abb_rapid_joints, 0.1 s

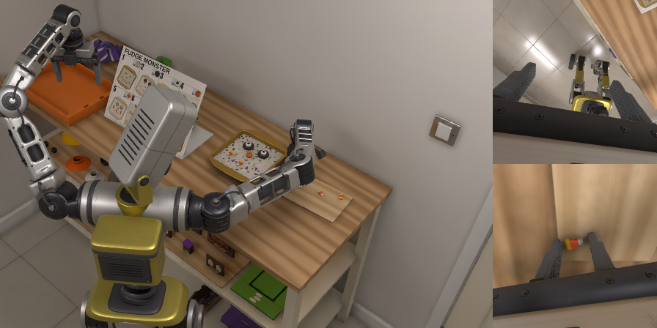R joints 97 54 -115 57 -76 76 -72, 518 -472 22, 0 0 -100, -95 31 0, 39. L joints 157 29 -128 66 140 -115 29, 396 240 454, 0 0 -100, 0 -100 0, 110. Torso joints 390. Base. Camera -1020 -341 1477, 73 3 -68, 8 -100 4
T_ROB_R: MoveAbsJ [96.8,54.3,-115.5,57.3,-75.8,75.6,-71.7], vmax, fine, tool0;
T_ROB_R: g_MoveTo 38.9;
T_ROB_L: MoveAbsJ [156.8,28.6,-127.9,65.9,140.0,-115.2,28.9], vmax, fine, tool0;
T_ROB_L: g_MoveTo 110.0;
Set_torso [390.2];
Set_base [0.0,0.0,0.0];

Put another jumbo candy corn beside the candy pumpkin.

T_ROB_R: g_MoveTo 19.9;
Set_base [0.1,0.1,0.0];
